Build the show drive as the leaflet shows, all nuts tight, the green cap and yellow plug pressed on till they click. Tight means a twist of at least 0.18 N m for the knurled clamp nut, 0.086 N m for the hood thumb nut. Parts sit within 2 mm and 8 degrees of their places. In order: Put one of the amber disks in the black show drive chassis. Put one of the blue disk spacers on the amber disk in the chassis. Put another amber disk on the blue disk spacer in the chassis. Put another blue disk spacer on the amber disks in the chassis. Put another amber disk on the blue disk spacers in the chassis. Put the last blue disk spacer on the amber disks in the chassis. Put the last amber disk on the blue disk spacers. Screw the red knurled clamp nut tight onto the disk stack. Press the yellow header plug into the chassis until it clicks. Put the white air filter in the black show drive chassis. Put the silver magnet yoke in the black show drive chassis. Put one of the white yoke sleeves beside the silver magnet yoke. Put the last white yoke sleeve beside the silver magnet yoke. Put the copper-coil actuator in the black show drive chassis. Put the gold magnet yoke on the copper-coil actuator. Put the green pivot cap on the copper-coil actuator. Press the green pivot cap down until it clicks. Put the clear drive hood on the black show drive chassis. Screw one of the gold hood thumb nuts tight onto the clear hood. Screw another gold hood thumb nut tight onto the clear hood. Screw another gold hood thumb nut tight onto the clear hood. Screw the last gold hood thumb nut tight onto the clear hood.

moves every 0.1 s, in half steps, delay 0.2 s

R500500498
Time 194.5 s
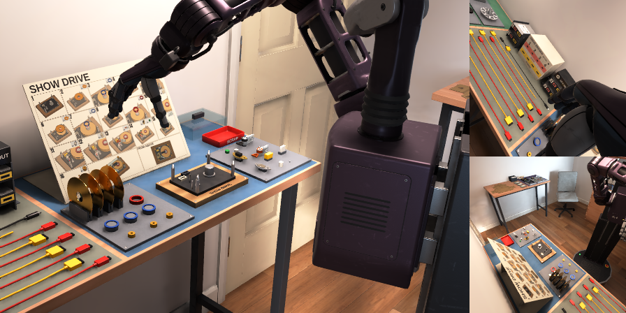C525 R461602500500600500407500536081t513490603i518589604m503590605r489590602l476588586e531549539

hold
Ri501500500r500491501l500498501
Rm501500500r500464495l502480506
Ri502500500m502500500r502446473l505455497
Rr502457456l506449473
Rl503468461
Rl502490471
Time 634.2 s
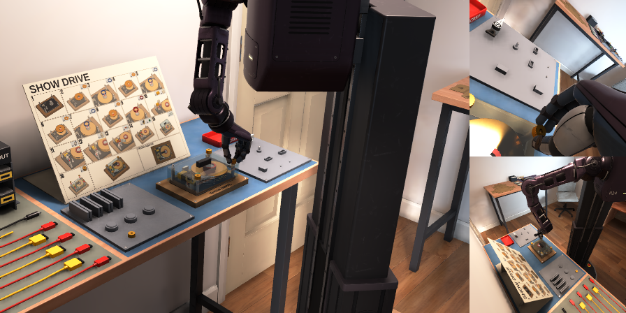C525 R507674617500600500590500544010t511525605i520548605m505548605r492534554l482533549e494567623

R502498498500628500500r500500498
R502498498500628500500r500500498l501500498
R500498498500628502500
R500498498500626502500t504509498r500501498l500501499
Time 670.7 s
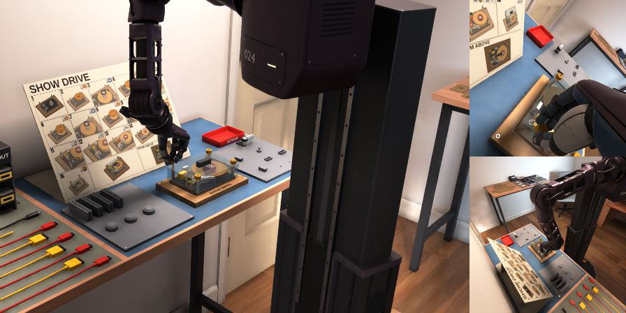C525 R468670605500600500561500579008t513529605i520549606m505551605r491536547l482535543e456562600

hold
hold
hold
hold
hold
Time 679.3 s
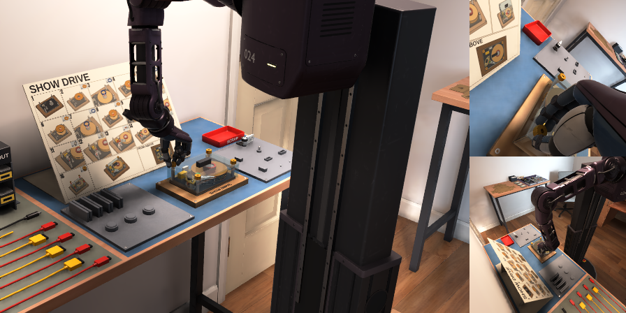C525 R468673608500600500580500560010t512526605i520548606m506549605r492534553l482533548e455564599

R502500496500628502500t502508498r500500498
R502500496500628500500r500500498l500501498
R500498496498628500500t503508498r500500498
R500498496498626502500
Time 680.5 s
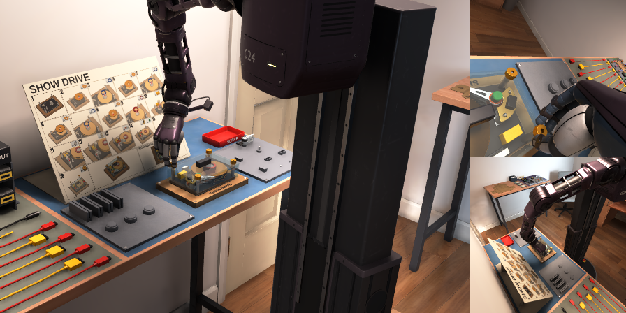C525 R468674607500600500467500406010t512526604i520548606m505549605r492535548l482535544e466569604

R498498498500630502500
R500498498500628502500
R500500498500628500500
R500500498500620500500
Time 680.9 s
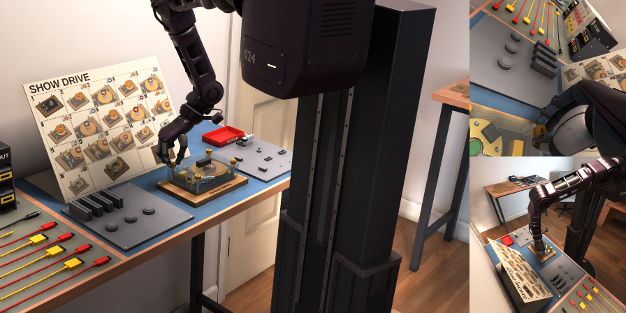C525 R468673608500600500406500466010t512526604i520548606m505549605r492535548l482535544e467569605

R500498498502580500500
hold
hold
R500498498500500500500
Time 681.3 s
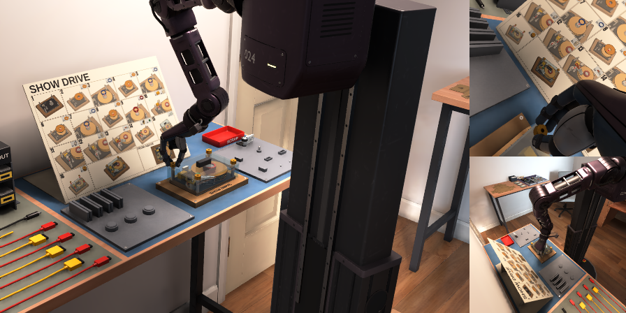C525 R468674608500600500409500542010t512526604i520548606m505549605r492535548l482535544e466569604

Rt501507498i499495498
hold
Rt500503499i500497499m500498499
R500498498500498500500t501500500i500500501m500499500
R500498498500488500500t500498500i500503500m500502500
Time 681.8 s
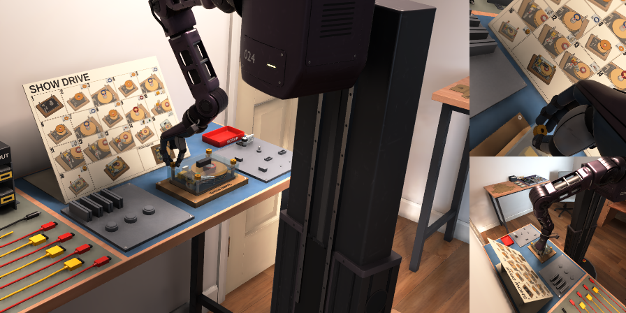C525 R468674608500600500410500545010t512526604i520548605m505549605r492535548l482535544e466569604

R500500498500474500500t500496500i500505500m500505500
R500500496500444500500t500496500m500505500
R500500496500410500500i500506500m500505500r500500501l500500501
R500498496500384500500t501500500r500500503
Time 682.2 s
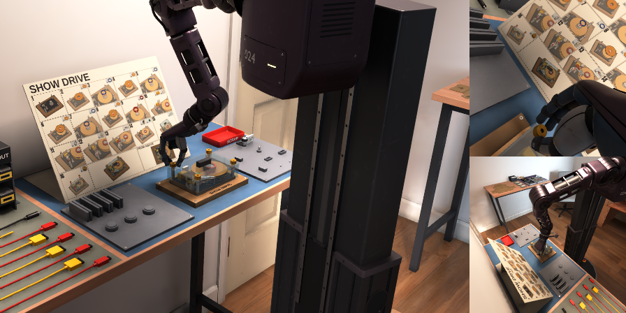C525 R468674608500600500403500526018t512522604i520553606m505553605r492535548l482535544e467569605

R502498498500374500500i500502500l501498503
R502498496500372500500r500500503l500499503
R502500496500374498500r500500503
R500500496500372498500r500500502l500500501
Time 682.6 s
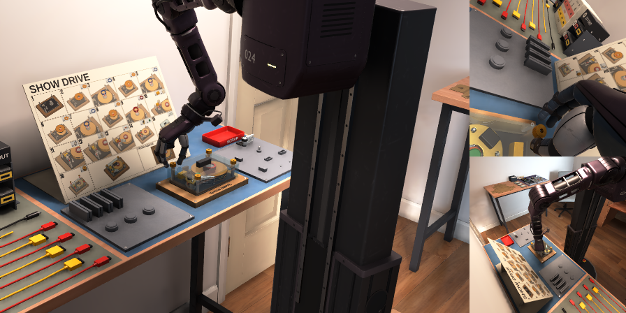C525 R468673608499600500411499455021t512522604i520556606m505556605r492535551l482534546e467569605

R502498496500374500500r500500502l500500501
R502498496500374500500l500500501
R502498496500372498500l500500501e474502484
R502498496502372498500r500499501l501499502
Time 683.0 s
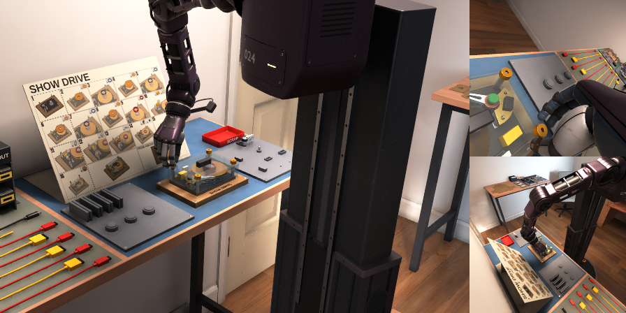C525 R468674608499600500478500402021t513522604i520556606m505556605r492535554l482534548e466570604

R502498496500372498500r500499501
R502498496500372498500
R500498496500372498500
R500498496500372498500
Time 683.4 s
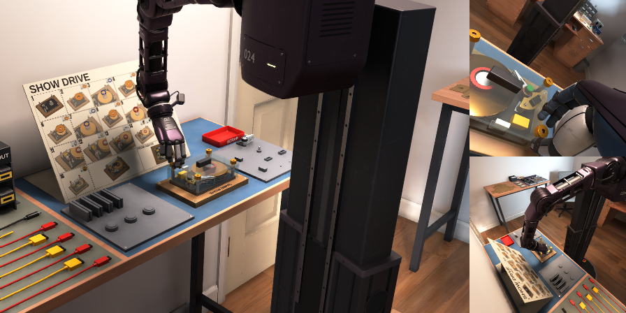C525 R469674608500600500570500429021t513522604i520556606m505556605r492534555l482533550e459568601

R500498496500374498500
R502498496500374498500
R500498494500372500500
R500500494500370500500
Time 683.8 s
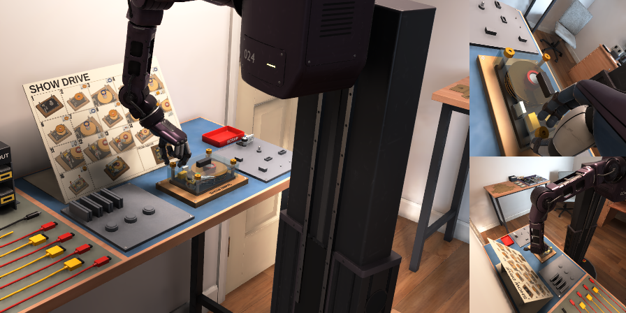C525 R469673608500600500600499509021t513522604i520556606m505556605r492534555l482533550e456565599

R500500494500372500500
R500500492500400500500
R500498492500446500500
R502498494500484500500
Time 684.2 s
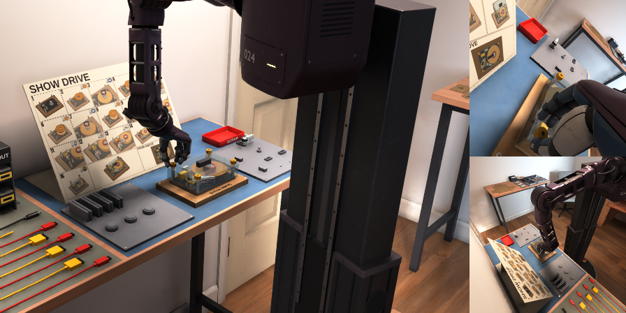C525 R468674608500600500559500581021t513522604i520556606m505556605r492534555l482533550e456565599

hold
hold
R502500498t500505500i500493499m500495500
hold
Rt500505500i500494500m501495500
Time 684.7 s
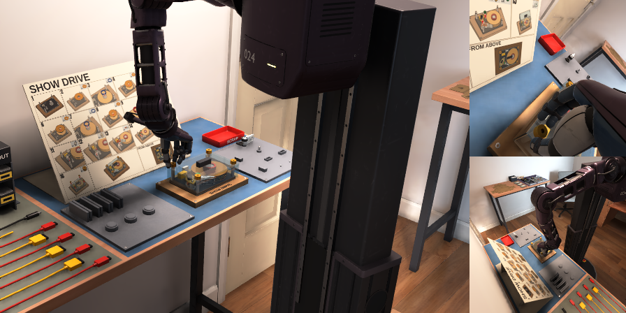C525 R468673608500600500553500585021t513522604i520556606m505556605r492534555l482533550e456565599

R502500498500502500500t500499500i499495500m501495500
Rt500499500i499495500m500495500
R500500498500504500500t500502500i499499500m500499500
R500500496500516500500t500509498i500498499m500499499r500500499l500500499
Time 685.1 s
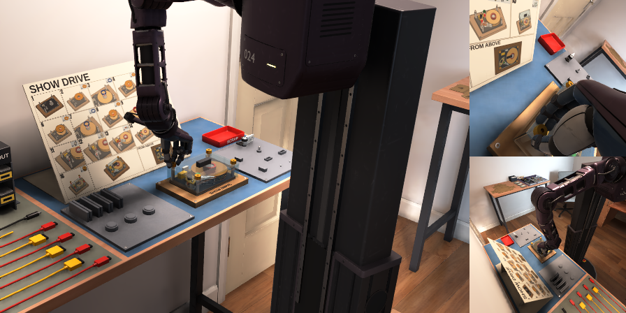C525 R468674608500600500554500584012t513525605i520549606m506550605r492534555l482533550e456565599

R500500496500538500500t501512497i500498498m500499498r500500497l500500498
R502498498500574500500t501510497i499497498m500497498
R502498498500606500500i499495499m499496499l501500498
R504498498500622500500r500500498l501500498
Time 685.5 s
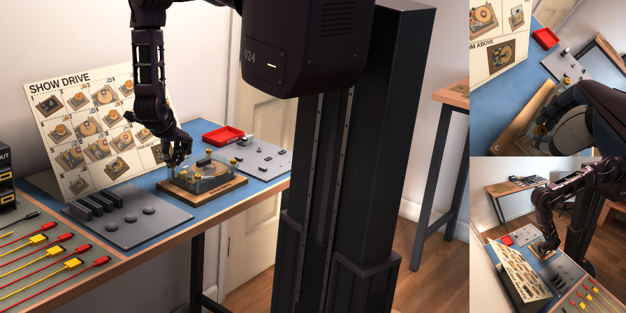C525 R468674608500600500564500577010t512526605i520548605m506549605r492534554l482533549e456565599

R504498498500628500500r500500498
R502498496500628500500
R502498496500628500500i499497499r500500498l500500498e506518500
R500498496500628500500
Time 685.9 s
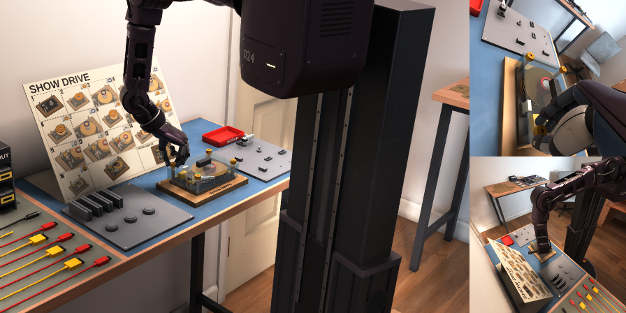C525 R469674608500600500600500498009t512526604i520547606m505548605r492534551l483533546e457565600

R500498496500630502500
R500498496500630502500
R500498496500628502500t503510498r499501499l500501500
R500498496500626502500
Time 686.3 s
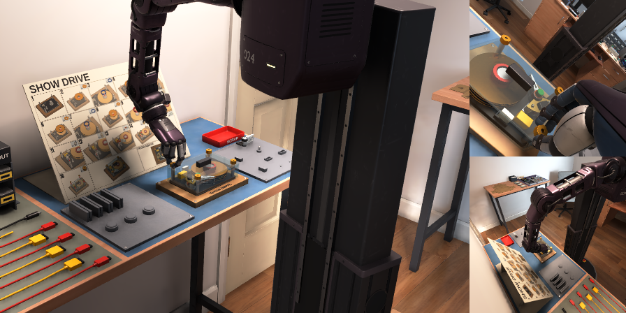C525 R469674608501600500570500428009t512526604i520547606m505549605r492534550l483533545e459568600

R500498496500628502500
R500500496498628502500
R500500496498628502500i499495498r500501499l500501499
R498498496500628500500
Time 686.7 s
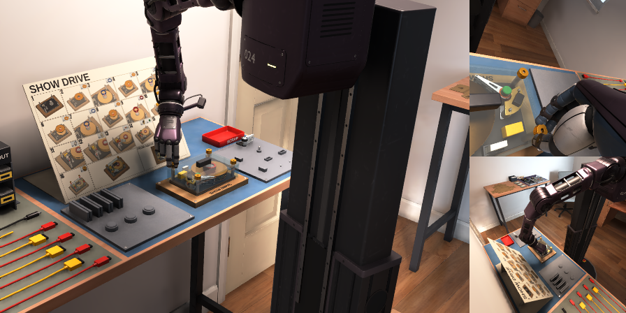C525 R468674608500600500488500401009t512527605i520548606m505549606r491534549l482534545e464570603

R498498498500630500500
R498498498500630500500
R500500498500630500500
R500500498502628500500
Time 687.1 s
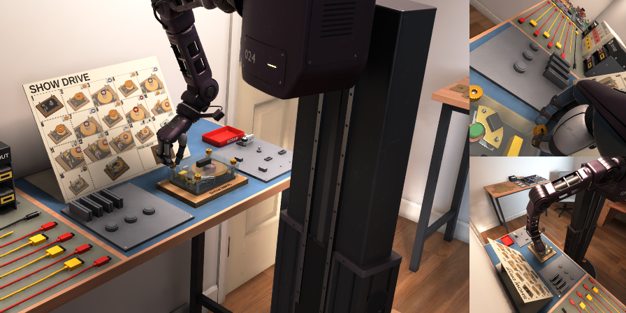C525 R468674608500600500416500446009t512526605i520548606m505549606r491535548l482535544e467569605

R500498498502620500500
R500498498502576500500
R500498498500532500500
hold
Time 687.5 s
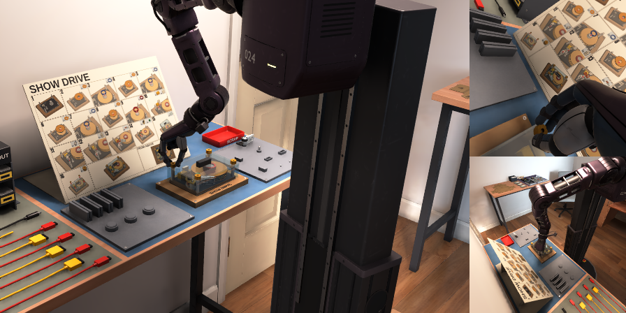C525 R468674608500600500405500532009t512527605i521548606m505549606r491535548l482535544e467569605

hold
hold
hold
R498500498
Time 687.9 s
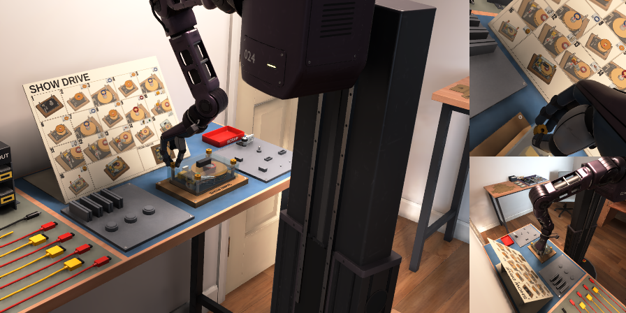C525 R468674608500600500411500545009t512527605i521548606m505549606r491535548l482535544e466569605

R496500498
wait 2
R498498498500498500500t501504499i499498499m500498499
R498498498500494500500t500501500i500501500m500501500
R498498498502482500500t500498500i500503500m500503500
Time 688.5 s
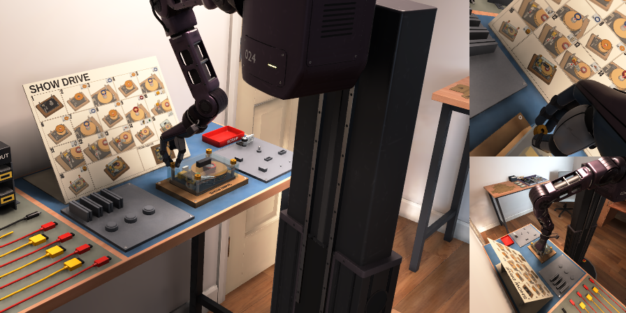C525 R468674608500600500410500544009t512526605i520548605m505549606r491535548l482535544e466569605

R498500496502462500500t500497500i500504500m500505500
R498500496500428500500t501495499i500508500m500507500r500500502l500500501
R500500498500394500500i500506500m500505500e500504498
R502498498500376500500r500499505l500498504
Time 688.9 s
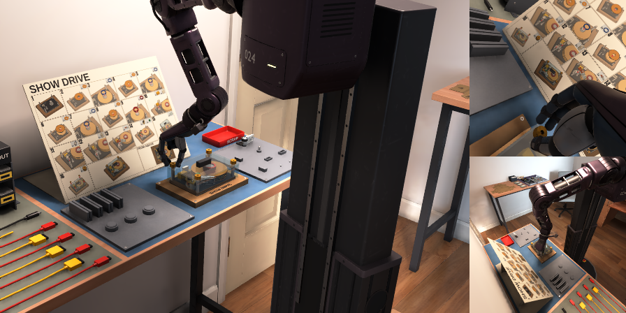C525 R468674607500600500404500527016t512523605i520551605m505552605r491535548l482535544e467569605

R502500494500372500500t500502500
R502500494500374498500r500500503l500500503
R502498496500372498500r500500502l500500502
R502498496500372498500
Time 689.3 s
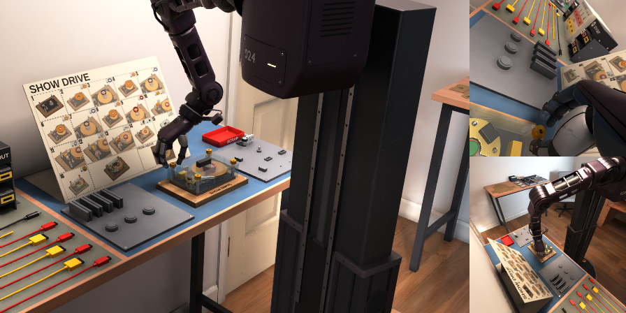C525 R468674608499600500416500446023t513521604i520556605m505556606r492534553l482533547e467569605

R504498496500374498500m501500500
R502498496500372498500r500500501l501500501
R500498498500372498500
R502498496500374498500r500499501
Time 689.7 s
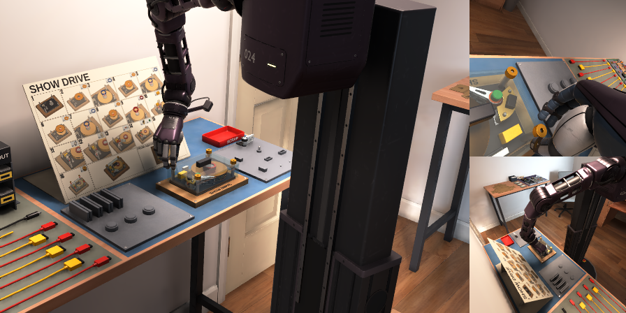C525 R468674607499600500489500401021t513523605i520556605m505556606r492534554l481533549e465570603

R502498496500372498500
R502498496500370498500
R500498496500374498500
R500498496500372498500
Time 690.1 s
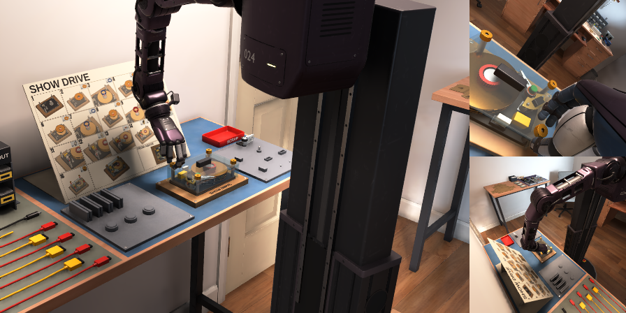C525 R468674608500600500570500429021t513523605i520556605m506556606r492534556l482533550e460568601

R500498496500372500500
R500500494500372500500
R500500492500370498500
R500500494500374498500e490502492
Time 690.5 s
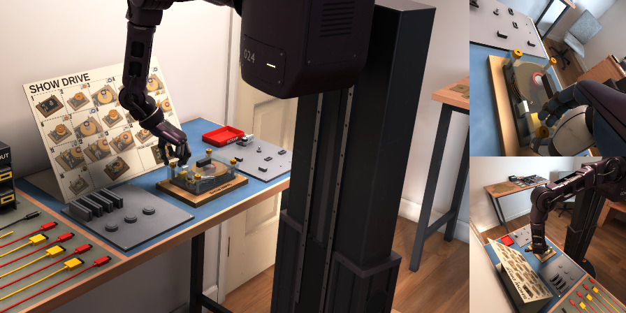C525 R468674608500600500599500510021t513523605i520556605m506556606r492533556l482533550e457565600

R500500494500382500500
R498500492498422502500
hold
R500498498500494500500
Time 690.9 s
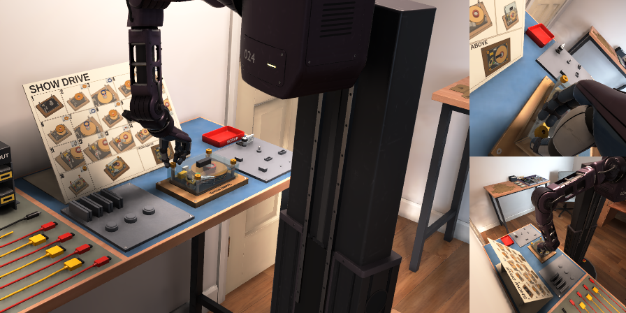C525 R468674608500600500556500583021t513523605i520556605m506556606r492533556l482533550e455565598

hold
hold
Rt500505500i500495500m500494500
R502498498
Rt500505500i500495500m500494500
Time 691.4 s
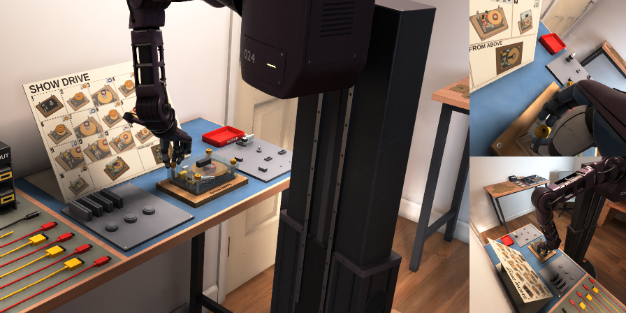C525 R468674608500600499553500585019t513523605i520555605m506555606r492533556l482533550e455565598

R502500498t500505500i499494500m500494500
R502500498500502500500t500500499i500495500m500499499
R502500496500504500500i500494500
R500500496500518500500t500505498i500498499m499496498
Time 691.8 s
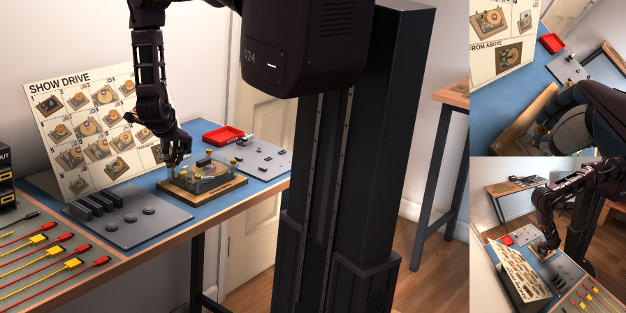C525 R468674608500600500554500584011t513526605i520549606m506550606r492533556l482533550e455565598

R500500496500538500500t500510498i499498498m499493498r500501498l500500499
R502498498500572500500t500509499m499495499r500500497l500500498
R502498498502604500500
R502498498500624500500i499497499r500500498l500500498
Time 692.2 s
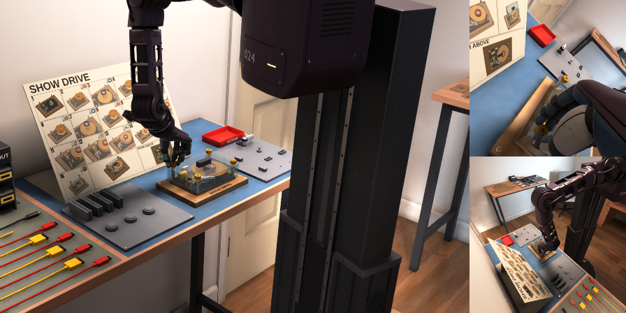C525 R468674608500600500568500573009t513527604i520548605m505550606r492534555l482533549e455565598

R502498496500628500500t501509497r500500498l500500498
R502498494500630500500t501510497m500495498r500500498
R502500494500628500500i499496499r500500498l501501498
R500500494498628502500r500501498
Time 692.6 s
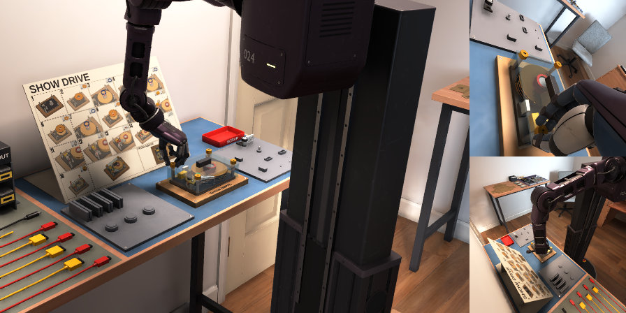C525 R468674608500600501599500486009t512527605i520548605m505550606r492534551l482533546e456565599

R500498494498628502500m500494498l500501498
R498498494500630502500
R498500494500626502500
R496500494500628502500r500501499
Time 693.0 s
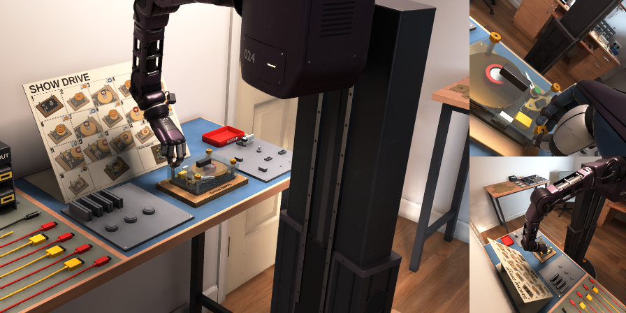C525 R469674608500600500552500415009t512527605i520548605m505550606r492534550l482534544e461569601

R496498494500628502500
R496498496500628502500
R496500496500628502500
R494500498500626502500e508502504
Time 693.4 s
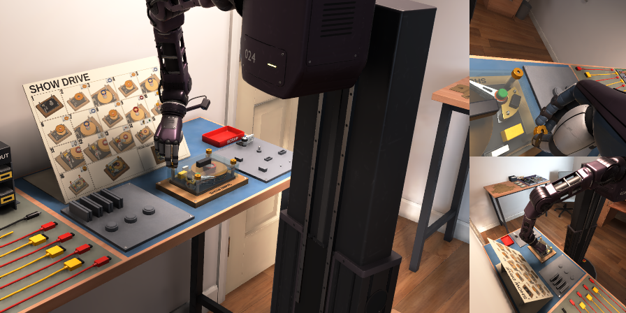C525 R469674607500600500477500403009t513527605i520548605m505549606r492535549l482534544e465570603

R494498498500628502500
R496498500500630500500
R496500500500626500500
R496500500502628500500
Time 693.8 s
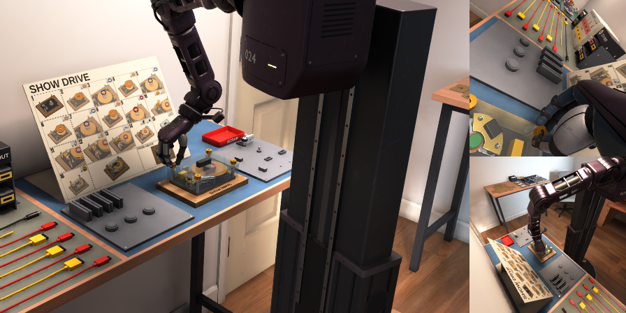C525 R468674607500600499406500467009t513526605i520547605m505549606r492535549l482534544e467569605

R498498500502620500500
R500498500502580500500
hold
hold
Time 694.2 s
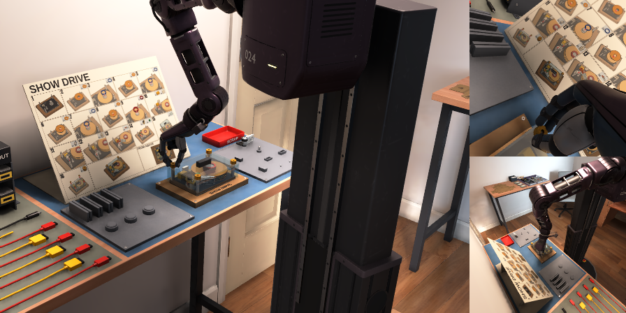C525 R468674607500600500408500538009t512526605i520547605m505549606r492535549l482534544e466569604

Rt501508498i499498499m500497498
R500498498500500500500l500500501
Rt500504499i500499500m500498499
R500500500500498500500t499500500i500499500m500499500l500500499
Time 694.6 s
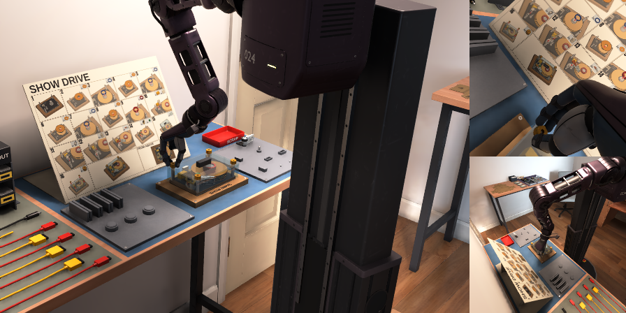C525 R468674607500600500410500544009t513526605i520548605m505549606r492535549l482534544e466569604

R500500500500488500500t500498500i500502500m500502500l500500499
R500498498500474500500t500496500i500504500m500504500
R500498498500446500500t500495500i500508500m500508500r500500502l500500501
R498500498500410500500t500497500m500505500r500500503l501499503
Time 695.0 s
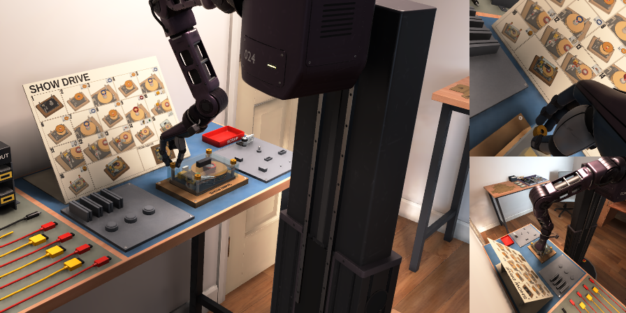C525 R468674608500600500408500540013t512524605i520549605m505550606r492535549l482534544e466569604

R500500496500382500500t500500499i500504500m500503499r500500503
R502500496500372500500m500500499r500500503l500500501
R502498494500372500500l500499502
R502498494500372498500t500501500l500499502
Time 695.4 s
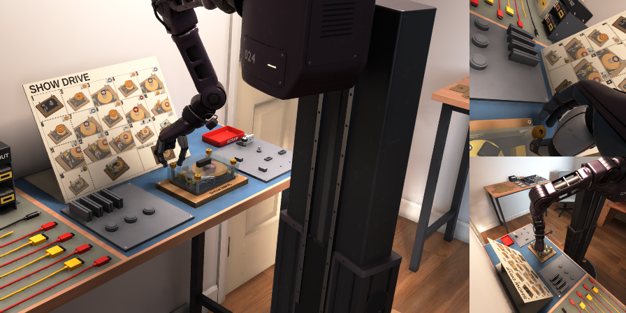C525 R468674608500600500403500476022t512522605i520556605m505556605r492535552l482533546e467569605

R502498496500372498500r500500502l501499502
R502498496500374498500
R502498496500374500500l500500501e476508484
R502498496500372500500r500499501l500500501
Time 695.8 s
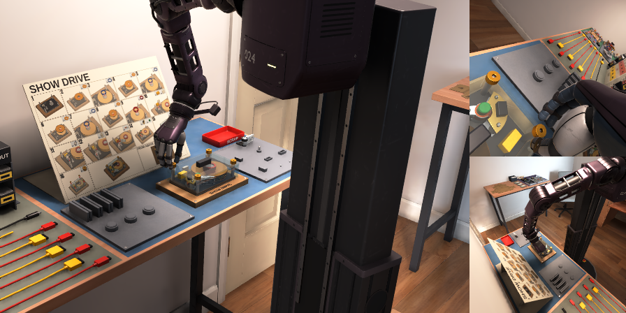C525 R468674608500600500468500405021t512523604i520556605m505556605r492535554l482532548e466570604

R500500496500372498500
R502500498500372498500l500500501
R502498496500374498500
R502498496500372498500
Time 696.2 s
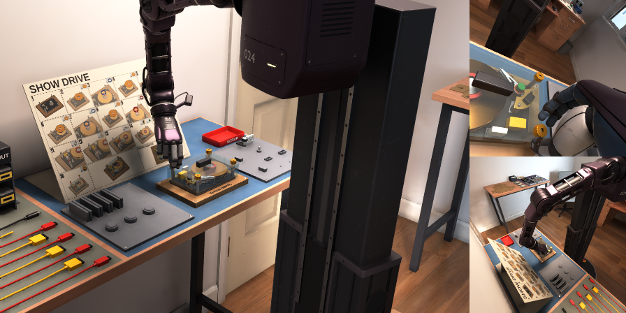C525 R468674608500600500544500410021t512523604i520556605m505556605r492534555l482532549e461570601

R500498496500372498500
R500498496500372500500
R500498496500372500500
R500498494500370500500
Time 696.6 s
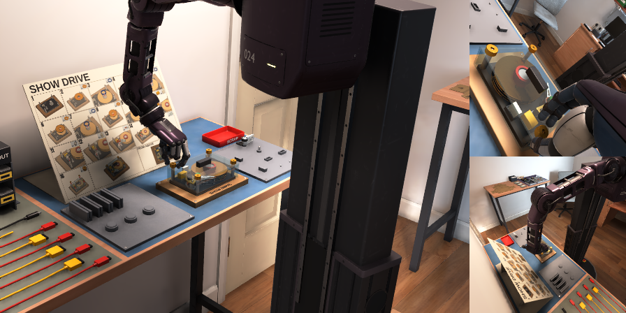C525 R468674608500600500599500487021t512523604i520556605m505556605r492534555l482532550e456565599

R500500492500372500500
R500500494500372500500
R498500492500398500500
R500498492500444500500
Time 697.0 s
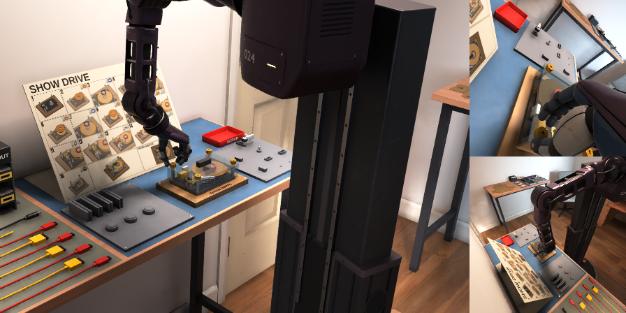C525 R468674608500600500579500561021t512523604i520556605m505556605r492534555l482532550e455564599

hold
hold
hold
hold
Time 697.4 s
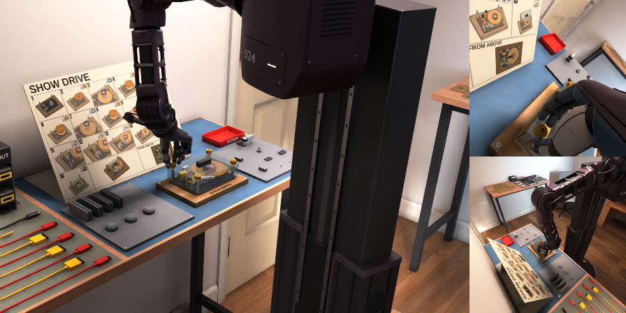C525 R468674608500600499553500585021t512523604i520556605m505556605r492534555l482532550e455565599

hold
R504500498
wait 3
Rt500505500i500495500m500495500
R500498498
Ri500495500m500495500
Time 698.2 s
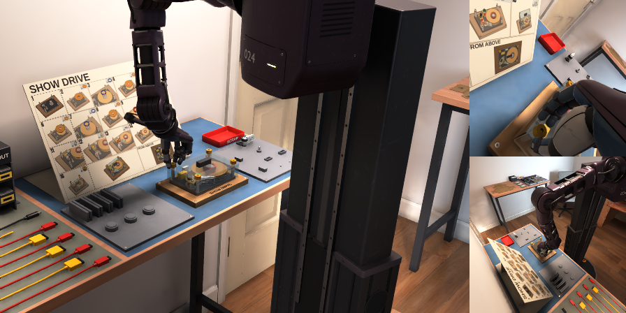C525 R468674608500600500553500585021t512523604i520556605m505556605r492534555l482532550e455565599

R500498498500502500500t500499500i500495500m500495500
Ri500495500m500495500
R500500500500504500500i500494500m500495500
R500500498500516500500t501505499i499498499m500499499
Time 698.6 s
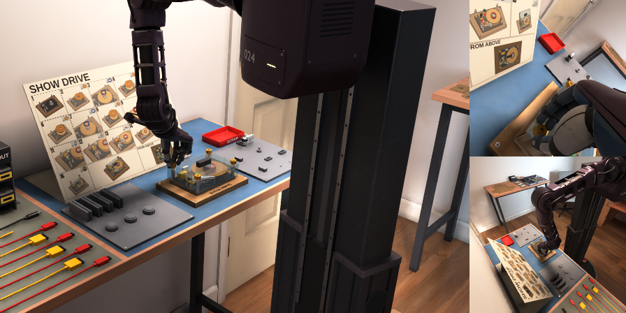C525 R468674608500600500554500584012t512525605i520550606m505550605r492534555l482532550e455565599

R500500496500538500500t501511497i499497498m500498498r500500498l500501498
R500500496502574500500i499499498l501500498
R502498498502606500500t501508499i499497499m500497499r500500497l501500498
R502498498500624500500t501506499l501500498
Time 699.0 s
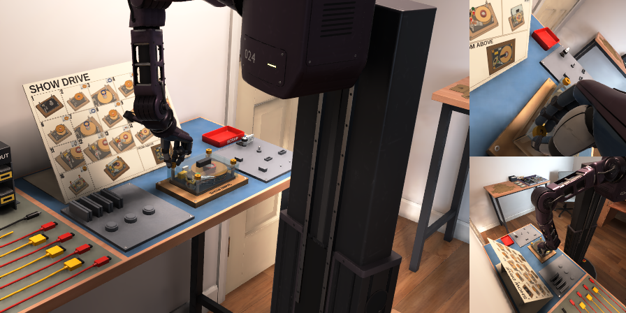C525 R468674608500600499564500577010t512525604i520548606m505549605r492534555l482533550e455565599

R502498498500628500500t502507499i499496499r500500498l500500498
R502498496500626500500t502509498m499496498r500500498
R502498496500628502500r500500498l500501498
R500500496500628502500r500500498
